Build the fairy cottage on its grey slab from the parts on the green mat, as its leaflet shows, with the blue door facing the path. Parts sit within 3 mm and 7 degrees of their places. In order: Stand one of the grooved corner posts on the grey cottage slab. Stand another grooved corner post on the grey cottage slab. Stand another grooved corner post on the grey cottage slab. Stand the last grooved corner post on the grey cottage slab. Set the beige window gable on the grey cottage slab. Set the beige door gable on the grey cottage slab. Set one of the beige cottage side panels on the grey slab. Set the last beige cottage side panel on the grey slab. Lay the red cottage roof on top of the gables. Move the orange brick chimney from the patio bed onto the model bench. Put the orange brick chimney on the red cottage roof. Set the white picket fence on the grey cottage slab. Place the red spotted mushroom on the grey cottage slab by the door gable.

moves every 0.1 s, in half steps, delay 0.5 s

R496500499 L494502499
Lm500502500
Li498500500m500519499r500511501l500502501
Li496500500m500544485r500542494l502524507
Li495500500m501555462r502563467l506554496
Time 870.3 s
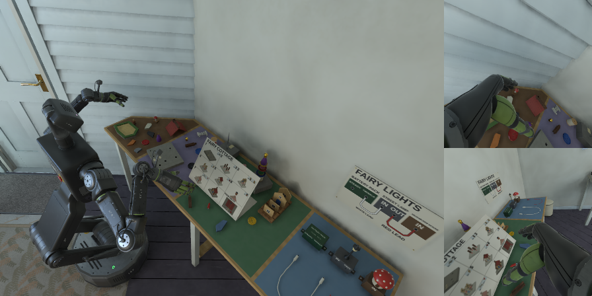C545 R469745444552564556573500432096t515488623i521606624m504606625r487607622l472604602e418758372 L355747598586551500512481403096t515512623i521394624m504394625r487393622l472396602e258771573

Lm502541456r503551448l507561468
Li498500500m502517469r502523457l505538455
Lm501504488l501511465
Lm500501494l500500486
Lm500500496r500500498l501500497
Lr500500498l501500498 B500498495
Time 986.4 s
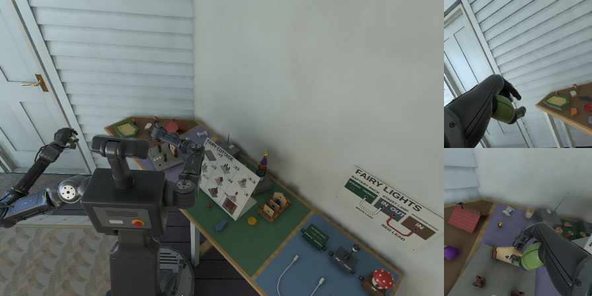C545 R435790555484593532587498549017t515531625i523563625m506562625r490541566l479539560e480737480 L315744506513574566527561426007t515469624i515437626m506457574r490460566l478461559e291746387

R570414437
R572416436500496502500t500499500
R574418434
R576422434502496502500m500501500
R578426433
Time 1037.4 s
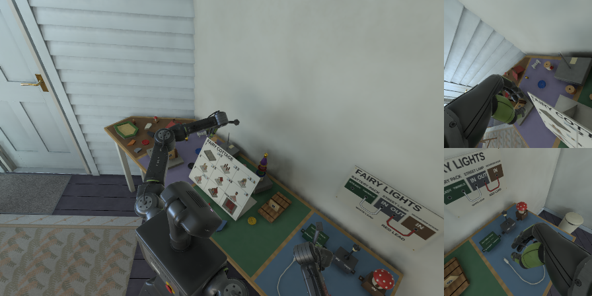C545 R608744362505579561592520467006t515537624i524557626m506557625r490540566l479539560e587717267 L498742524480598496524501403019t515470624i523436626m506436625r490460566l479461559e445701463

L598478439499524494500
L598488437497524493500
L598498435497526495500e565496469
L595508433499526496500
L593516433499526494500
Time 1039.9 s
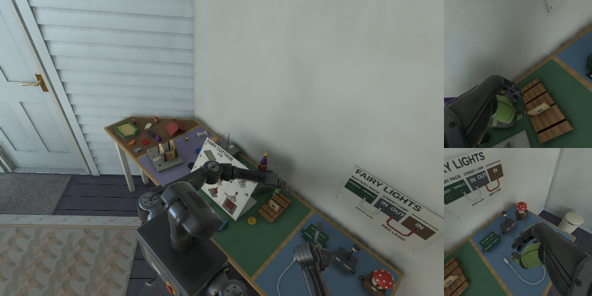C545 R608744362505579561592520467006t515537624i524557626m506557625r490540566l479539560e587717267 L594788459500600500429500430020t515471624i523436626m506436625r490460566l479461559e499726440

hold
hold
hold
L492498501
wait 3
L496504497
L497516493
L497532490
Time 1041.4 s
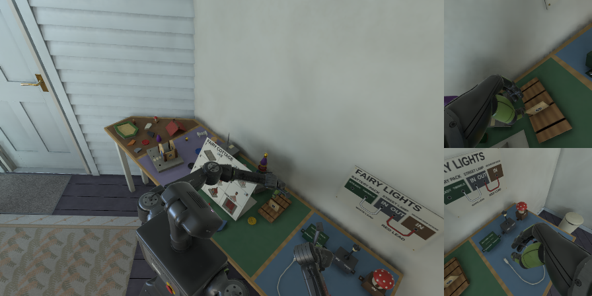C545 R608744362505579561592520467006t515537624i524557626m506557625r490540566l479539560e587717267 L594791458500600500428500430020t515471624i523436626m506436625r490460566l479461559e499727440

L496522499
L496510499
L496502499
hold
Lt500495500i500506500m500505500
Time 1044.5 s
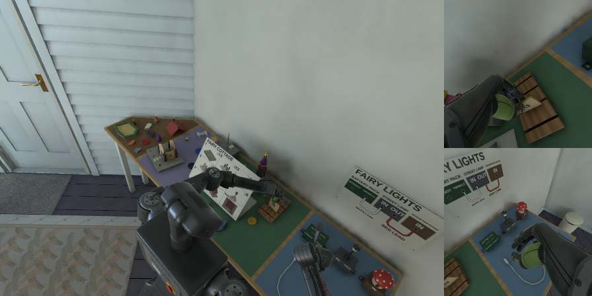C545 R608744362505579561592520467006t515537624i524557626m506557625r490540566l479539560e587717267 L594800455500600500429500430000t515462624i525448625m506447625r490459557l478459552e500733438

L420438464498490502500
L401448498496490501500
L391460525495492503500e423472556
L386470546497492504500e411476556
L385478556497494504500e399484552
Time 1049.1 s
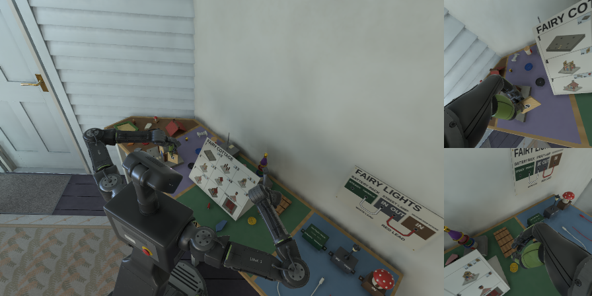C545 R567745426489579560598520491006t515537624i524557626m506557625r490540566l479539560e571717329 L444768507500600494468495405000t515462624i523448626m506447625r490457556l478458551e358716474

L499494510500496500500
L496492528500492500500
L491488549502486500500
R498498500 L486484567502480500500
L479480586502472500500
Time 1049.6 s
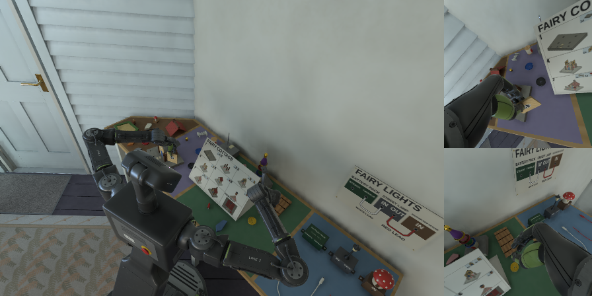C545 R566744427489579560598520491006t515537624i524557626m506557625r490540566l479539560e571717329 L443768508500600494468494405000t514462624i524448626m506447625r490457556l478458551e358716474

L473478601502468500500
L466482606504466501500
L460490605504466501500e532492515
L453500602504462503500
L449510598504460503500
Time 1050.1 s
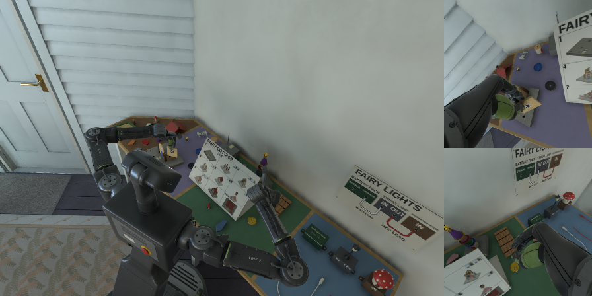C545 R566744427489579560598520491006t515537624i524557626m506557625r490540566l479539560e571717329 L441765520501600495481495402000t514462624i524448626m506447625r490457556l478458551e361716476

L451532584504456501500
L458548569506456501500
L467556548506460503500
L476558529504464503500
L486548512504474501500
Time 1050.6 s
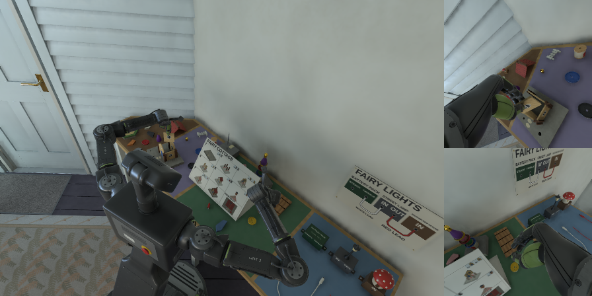C545 R566744427489579560598520491006t515537624i524557626m506557625r490540566l479539560e571717329 L431763548501600496514496401000t514462624i524448626m506447625r490457556l478458551e369714480

L493532503504484501500
L498514498
hold
hold
hold
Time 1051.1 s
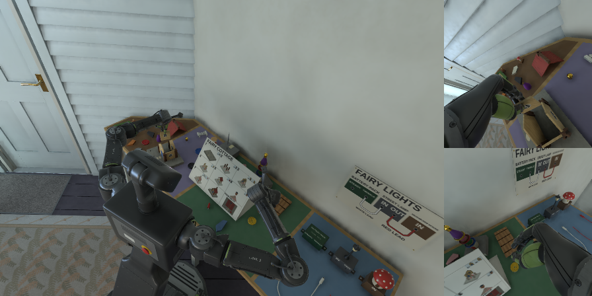C545 R566744427489579560598520491006t515537624i524557626m506557625r490540566l479539560e571717329 L422777563500600499548499412000t514462624i524448626m506447625r490457556l478458551e380720484

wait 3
L496500499500498500500e508494503
L492504499502496500500
L490508499502494500500
L488512498504492501500
L492512499504494499500
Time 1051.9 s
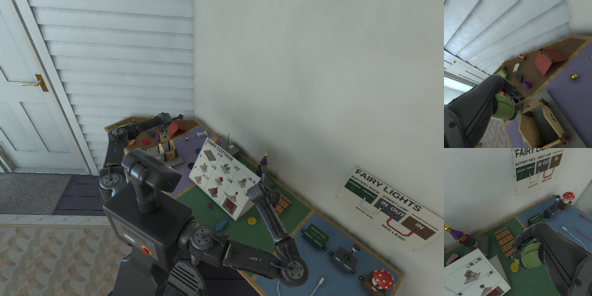C545 R566744427489579560598520491006t515537624i524557626m506557625r490540566l479539560e571717329 L421780563500600500552500414000t514462624i524448626m506447625r490457556l478458551e382722484

L492508499502496500500
hold
L498498498500498500500
hold
hold
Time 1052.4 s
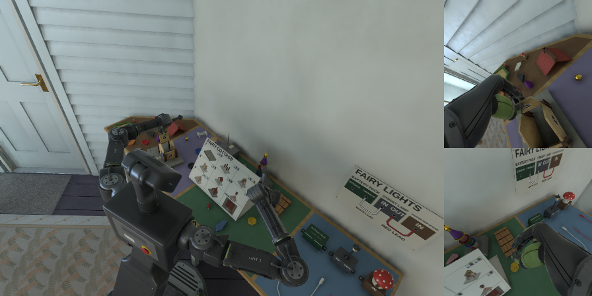C545 R566744427489579560598520491006t515537624i524557626m506557625r490540566l479539560e571717329 L420782563499600502555502417000t514462624i524448626m506447625r490457556l478458551e382722484

hold
hold
hold
L500498498
L501498496502502498500
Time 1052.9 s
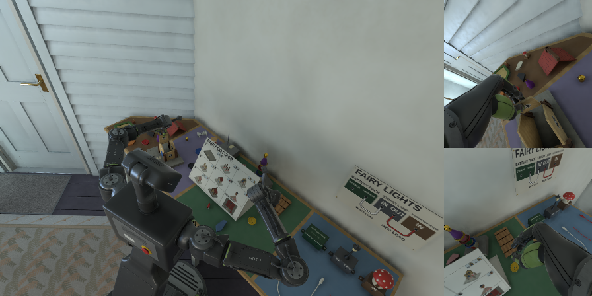C545 R566744427489579560598520491006t515537624i524557626m506557625r490540566l479539560e571717329 L419783563499600503557503418000t514462624i524448626m506446625r490457556l478458551e382723484

L501500496
L498502498502500500500
L498504500
L496504499
L498504498
L498504498
L500504498
L500504498
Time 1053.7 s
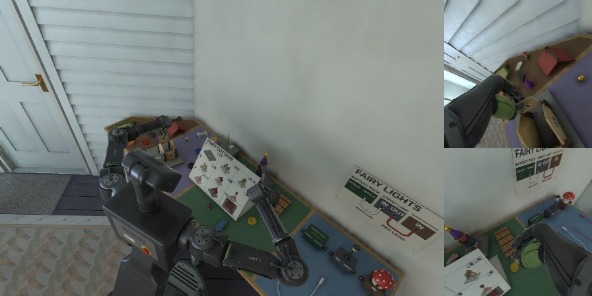C545 R566744427489579560598520491006t515537624i524557626m506557625r490540566l479539560e571717329 L419784563500600504557504418000t514462624i524448626m506446625r490457556l478458551e381723484

hold
L498500498
hold
hold
hold
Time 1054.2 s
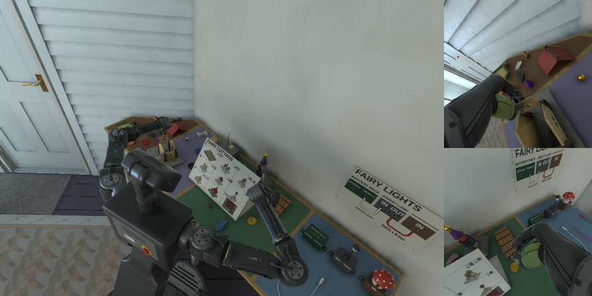C545 R566744427489579560598520491006t515537624i524557626m506557625r490540566l479539560e571717329 L419786563500600504557504418000t514462624i524448626m506446625r490457556l478458551e382724484

L498504498
L498512498
L500522498
L500528498
L498532498
L498534498
L498532498
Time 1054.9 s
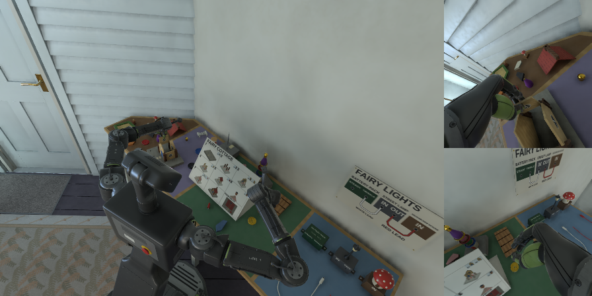C545 R566744427489579560598520491006t515537624i524557626m506557625r490540566l479539560e571717329 L419787563500600504557504418000t514462624i524448626m506446625r490457556l478458551e382725484

L498530498
L498526500
L500520498
L498512498
L498506498
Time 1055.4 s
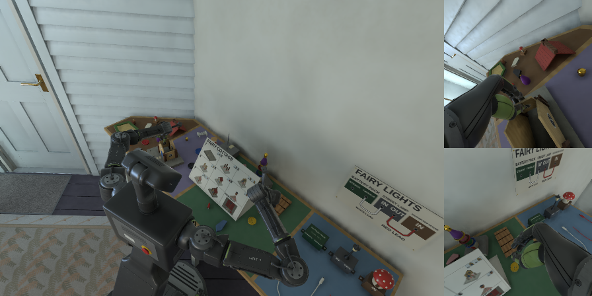C545 R566744427489579560598520491006t515537624i524557626m506557625r490540566l479539560e571717329 L419796563500600504557504418000t514462624i524448626m506446625r490457556l478458551e383728484

hold
hold
L500498498
hold
hold
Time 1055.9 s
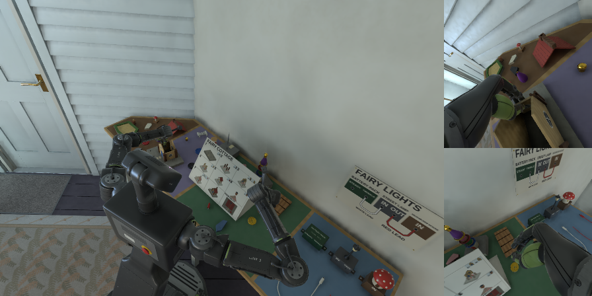C545 R566744427489579560598520491006t515537624i524557626m506557625r490540566l479539560e571717329 L419802563500600504557504418000t514462624i524448626m506446625r490457556l478458551e385732484

Lm500507497
Lt502489496i499506497m500504498
Lt500501500i500501500m500501500
Lt500502500i500498500m500498500
Lt500503500i500497500m500497500
hold
Li500498500
Lt500502500i499494500m500496500r500501504l501502502
Lr500501503l501503503
Li500496500r500502507l500502505
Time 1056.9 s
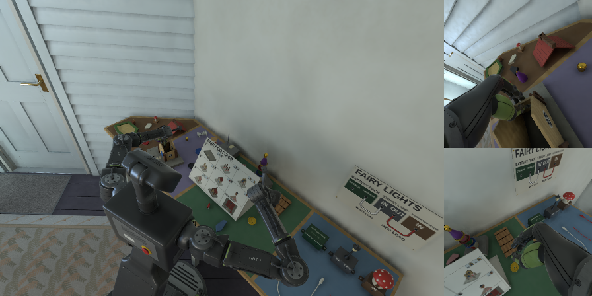C545 R566744427489579560598520491006t515537624i524557626m506557625r490540566l479539560e571717329 L419802563500600504557504418003t514464624i524447626m506446625r490457556l478458551e385732484

Lr500501504
Lt501502500i500498500m500498500l500500503
Lr500500502
L498496498i500499500r500500502l501500502
L498494498r500500502
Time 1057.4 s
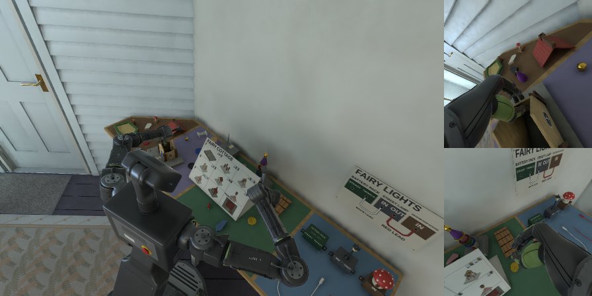C545 R566744427489579560598520491006t515537624i524557626m506557625r490540566l479539560e571717329 L419802563500600504557504418011t514467624i523440626m506441625r490458558l479460553e385732484

L498486498r500500502l501500502
L498474498e499484504
L503456494498502500500t500502500i500498500m500498500l500500501e495474503
L508436489498508502500
L521418481495516505500t500505500i500495500m500495500
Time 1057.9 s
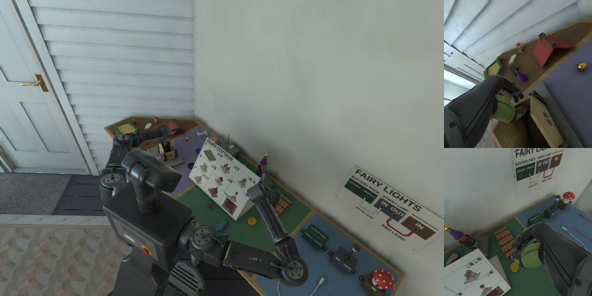C545 R566744427489579560598520491006t515537624i524557626m506557625r490540566l479539560e571717329 L419802563500600504557504418016t515469624i523438626m506438625r490459564l478461557e385732484

L532408472493524509500
L539410467490530511500t500504500i500496500m500496500
L542420464490532511500
L535438469490528511500i500499500e508466501
L526460477493520507500
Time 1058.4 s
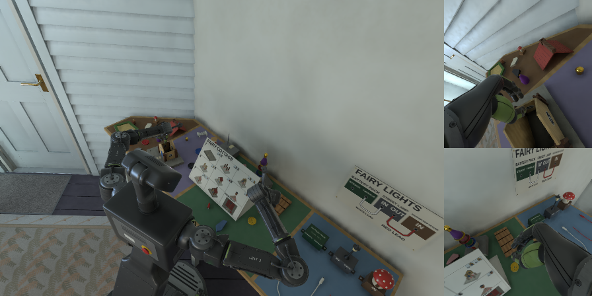C545 R566744427489579560598520491006t515537624i524557626m506557625r490540566l479539560e571717329 L420793562499600503555503416019t515470624i524436626m506437625r490459566l479461559e383727484

L516478486495512503500
hold
hold
L498498498
hold
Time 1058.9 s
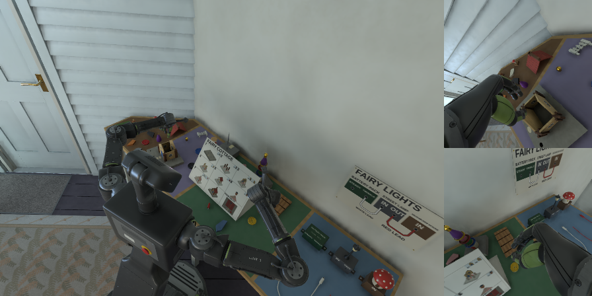C545 R566744427489579560598520491006t515537624i524557626m506557625r490540566l479539560e571717329 L429772554490599497532500405028t515475624i524431626m506432625r490459566l479461560e381717484

B500501499
B499505497
B499511493
B498518488
B497524484
B497530481
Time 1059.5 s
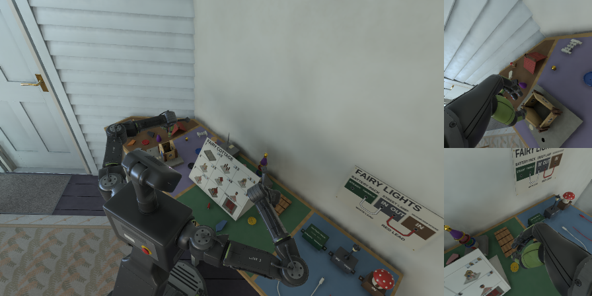C545 R566744427489579560598520491006t515537624i524557626m506557625r490540566l479539560e571717329 L431770553488599496527499404028t515475624i524431626m506431625r490459566l479461560e381716484

B497535477
B496539474
B495544470
B495549467
B495553465
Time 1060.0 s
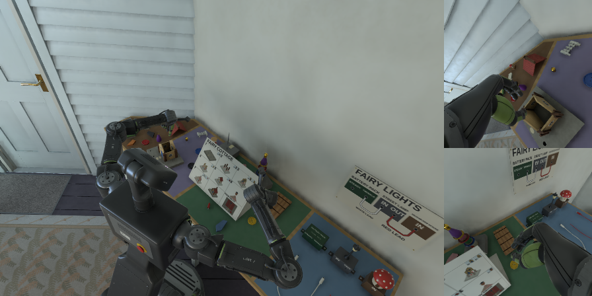C545 R562745425491579561597520488006t515537624i524557626m506557625r490540566l479539560e563717328 L431770556488599496523499403028t515475624i524431626m506431625r490459566l479461560e379716489

B495557463
B494561460
B494564458
B494566457
B494568455
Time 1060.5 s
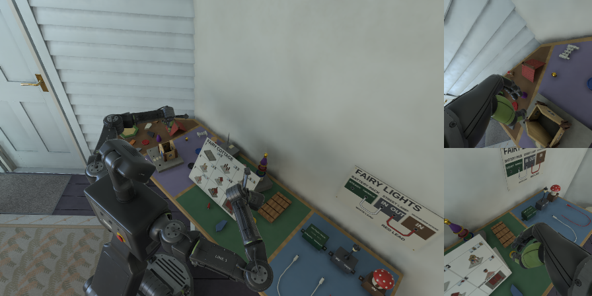C545 R547745422497579561596520478006t515537624i524557626m506557625r490540566l479539560e538717325 L430770565488599497513499401028t515475624i524431626m506431625r490459566l479461560e371716504

B494569454
B495569454
B495569454
B495568455
B493570453
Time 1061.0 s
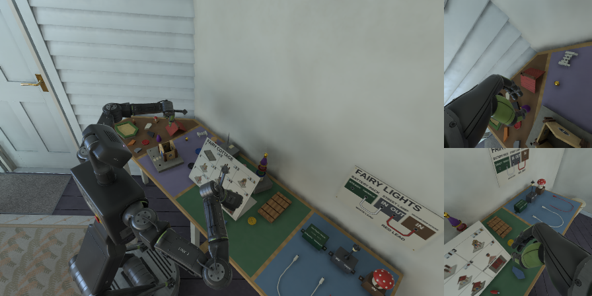C545 R524744421507579561591520464006t515537624i524557626m506557625r490540566l479539560e501716327 L430769580488599499499499400028t515475624i524431626m506431625r490459566l479461560e360716529

B493568455
B494565457
B495562459
B494560461
B493557465
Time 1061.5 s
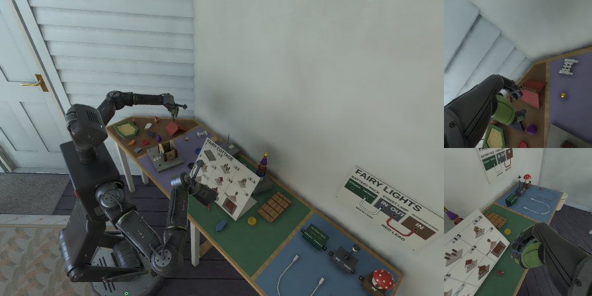C545 R499745426517580558584520449006t515537624i524557626m506557625r490540566l479539560e459716334 L434771598487599500481498402028t515475624i524431626m506431625r490459566l479461560e355715558

B494553467
B495550468
B496545470
B497539473
B497533476
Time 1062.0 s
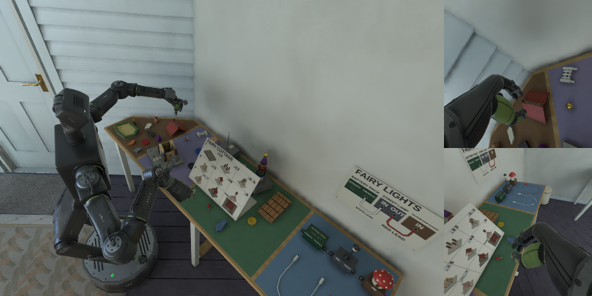C545 R475744428527579556574520436006t515537624i524557626m506557625r490540566l479539560e420717347 L439768609488599504465499406028t515475624i524431626m506431625r490459566l479461560e356715585

B497528480
B498522485
B499517489
B499511493
hold
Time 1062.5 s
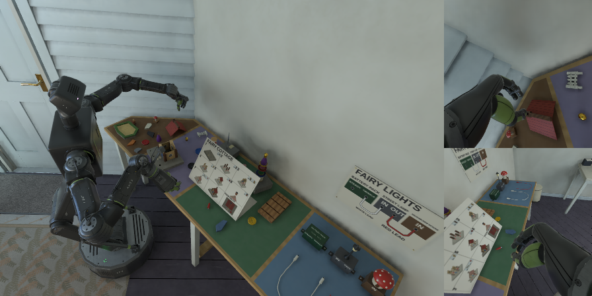C545 R458744438533579552567520428006t515537624i524557626m506557625r490540566l479539560e396716362 L443769622489599504455499411028t515475624i524431626m506431625r490459566l479461560e358716605

hold
hold
hold
hold
hold
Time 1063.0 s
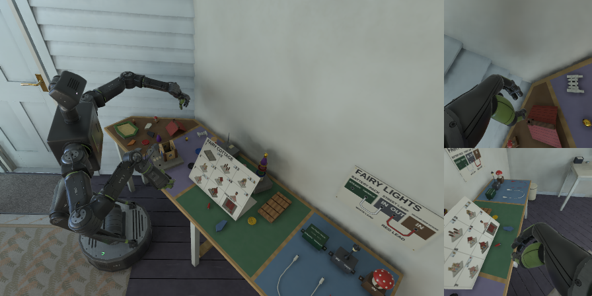C545 R452744441535579550563520424006t515537624i524557626m506557625r490540566l479539560e386716369 L446769625489599505450499413028t515475624i524431626m506431625r490459566l479461560e361716614

hold
hold
hold
hold
L492508499502506502500
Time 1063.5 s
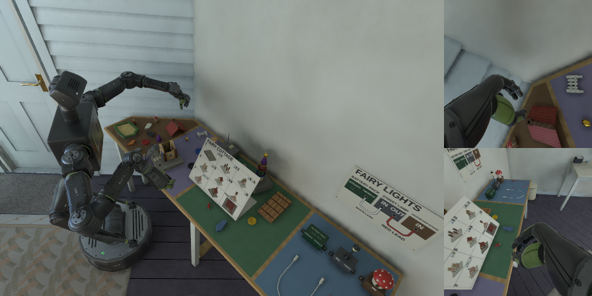C545 R452744440535579550562520425006t515537624i524557626m506557625r490540566l479539560e386716369 L446769625489599505450499413028t515475624i524431626m506431625r490459566l479461560e360716614

L484514496505512505500
L477528493511522510500
L471542490516532514500
L464560487521540519500
L460572484523544522500
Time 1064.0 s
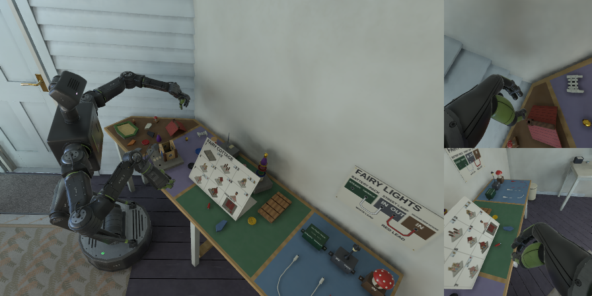C545 R452744440535579550563520425006t515537624i524557626m506557625r490540566l479539560e386716369 L446769625489599505450499413028t515475624i524431626m506431625r490459566l479461560e360716614

L462574486519540519500
L465570489518534517500e502516498
L473554492512526512500e509512495
L483536493507518507500e513506494
L490518499503508505500e515504492
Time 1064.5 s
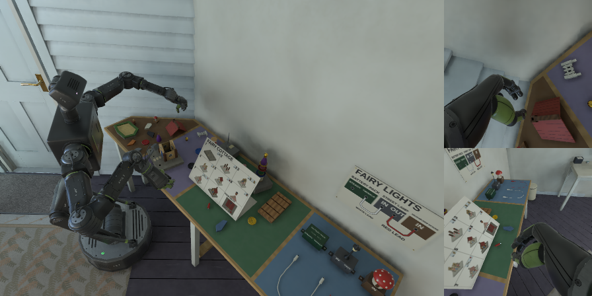C545 R452744440535579550563520425006t515537624i524557626m506557625r490540566l479539560e386716369 L440778623481596521431502428028t515475624i524431626m506431625r490459566l479461560e356718616

L496508499
hold
L498502502
hold
hold
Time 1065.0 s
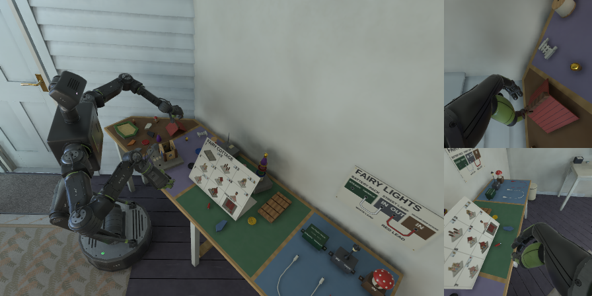C545 R452744440535579550563520425006t515537624i524557626m506557625r490540566l479539560e386717369 L433793621477588540413500450028t515475624i524431626m506431625r490459566l479461560e353722617

hold
hold
hold
L496504501
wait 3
L495512505
L495522509500500498500
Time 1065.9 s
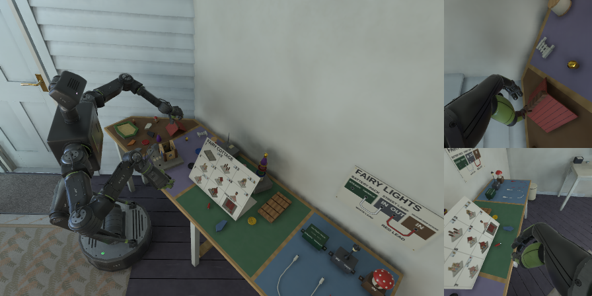C545 R452744440535579550563520425006t515537624i524557626m506557625r490540566l479539560e386716369 L432794621476588541413499451028t515475624i524431626m506431625r490459566l479461560e354723617

L492536513
L490546513
L490546513
L492540511
L495528507
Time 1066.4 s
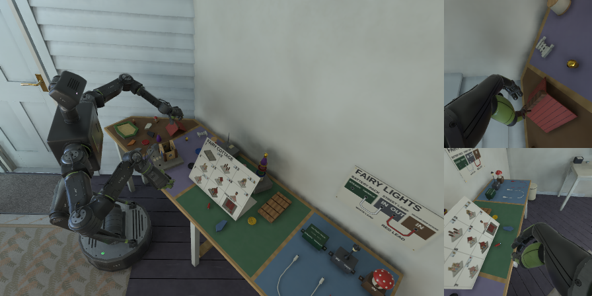C545 R452744440535579550563520425006t515537624i524557626m506557625r490540566l479539560e386716369 L432795621476588541413499451028t515475624i524431626m506431625r490459566l479461560e353723617

L495516503
hold
hold
L498502502t500495500i500506500m500505500
hold
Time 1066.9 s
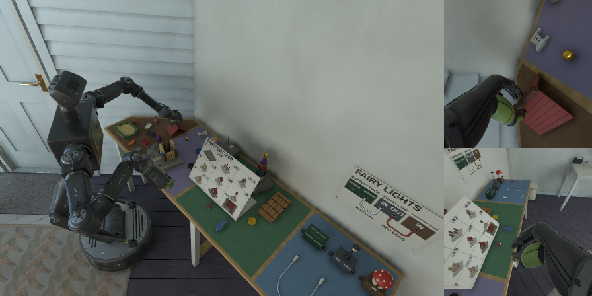C545 R452744440535579550563520425006t515537624i524557626m506557625r490540566l479539560e386716369 L431806624477588541413500451028t515475624i524431626m506431625r490459566l479461560e353728617

Li500506499
Lt500496500i500506499m500505500
Li500505500
Lt500497500m500505500
Lt500496500m500505500
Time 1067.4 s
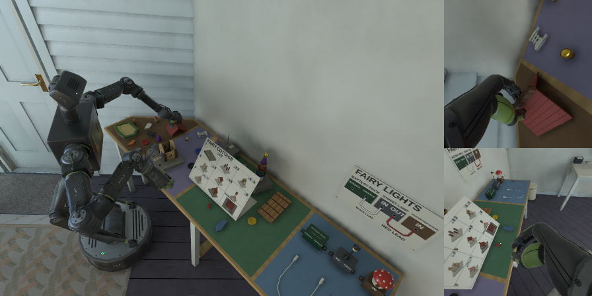C545 R452744440535579550563520425006t515537624i524557626m506557625r490540566l479539560e386716369 L430807624477588541413500451023t515473624i524434626m506434625r490459566l479461560e353729617

Lt500501500i500499500m500505500
Lt500496499i500503499m500501499
Lt501488496i499507498m500504497r500500498l500499498
Lt502479493i498511497m499507496r500500497l501500497
Lt502479492i498510496m499509495l501500497
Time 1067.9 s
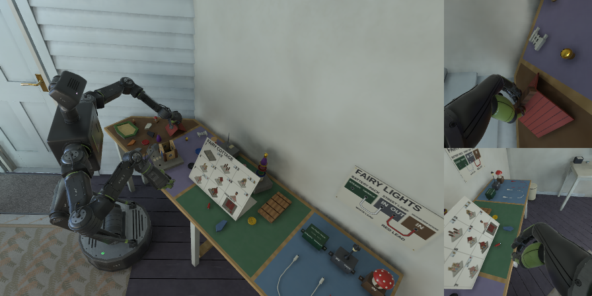C545 R452744440535579550563520425006t515537624i524557626m506557625r490540566l479539560e386716369 L431807624477588541413500451012t515468624i524441626m506441625r490459566l479461560e354729617

Li498511496m499509496r500500497l501499497
Lr500500497l501500498
Lt502480493m500509496l500500498
Lr500500497l500500498
hold
Lr500499497l500499498
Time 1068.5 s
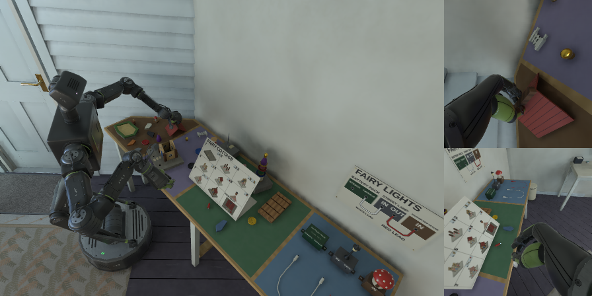C545 R452744440535579550563520425006t515537624i524557626m506557625r490540566l479539560e386716369 L431807624477588541413500451009t515466624i524442625m506442625r490459563l479461556e354729617

L498496502
L498490500500502500500
L501476494498506500500r499499499l500499499
L504460486498512500500e504476501
L510442473498522502500e502468502
L514430460495532503500e504466501
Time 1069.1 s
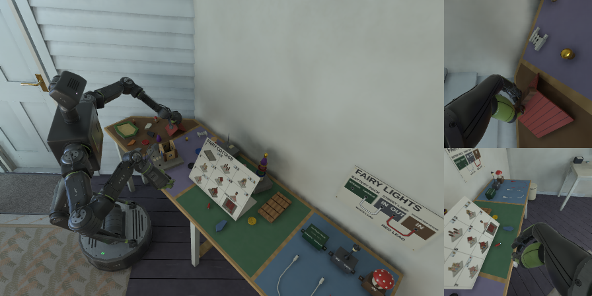C545 R452744440535579550563520425006t515537624i524557626m506557625r490540566l479539560e386716369 L431807624477588541413500451009t515466624i524442626m506442625r490459558l479460553e353729617

L514422443495540505500
L514418431495546503500
L509422421495550503500
L504426414495550503500
L497436409498552502500e509468495
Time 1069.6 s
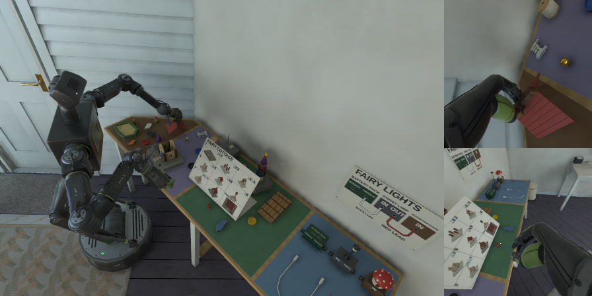C545 R452744440535579550563520425006t515537624i524557626m506557625r490540566l479539560e386717369 L433796620481589542407499463009t515466624i524443625m506442625r490458557l478459551e351724618

L491446406498552500500e509470495
L484458405498552500500
L480468404498552500500
L475486407498552498500
L471502409498552498500
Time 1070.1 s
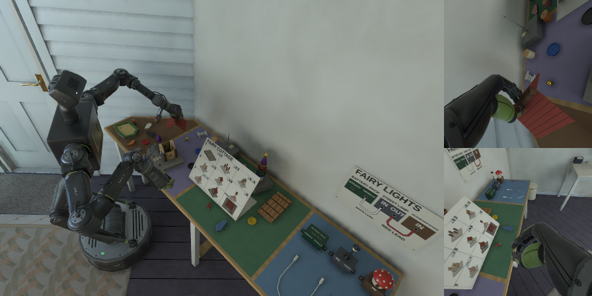C545 R452744440535579550563520425006t515537624i524557626m506557625r490540566l479539560e386716369 L437775599498590544400495506009t515466624i524443625m506442625r490458557l478459551e347716620

L466522416499552496500
L465538424499550496500e517510496
L465546436499544496500e521512493
L469548449499538496500
L478540469499526496500
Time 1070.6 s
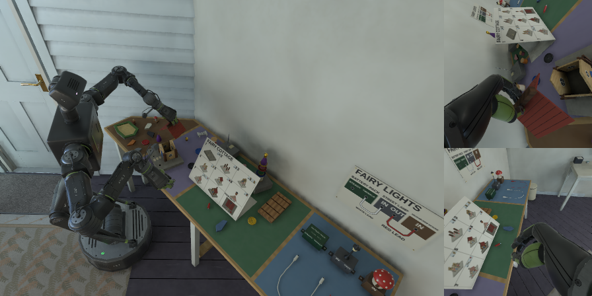C545 R452744440535579550563520425006t515537624i524557626m506557625r490540566l479539560e386717369 L434767573520590539415496552009t515466624i524443625m506442625r490458557l478459551e346711620

L484530484499516496500
L491516493498508498500
Lt503480492i497512495r500499499
hold
hold
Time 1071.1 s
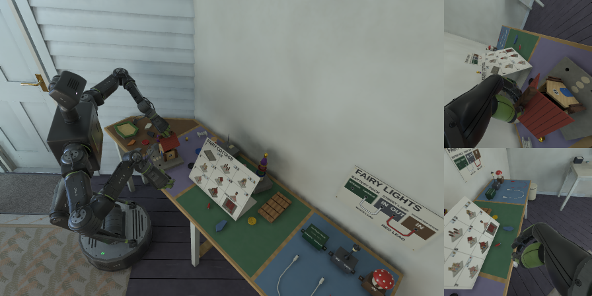C545 R452744440535579550563520425006t515537624i524557626m506557625r490540566l479539560e386716369 L427776554537589527443499582009t515466624i524443625m506442625r490458557l478459551e347715620

hold
hold
hold
L495504503
L495506503
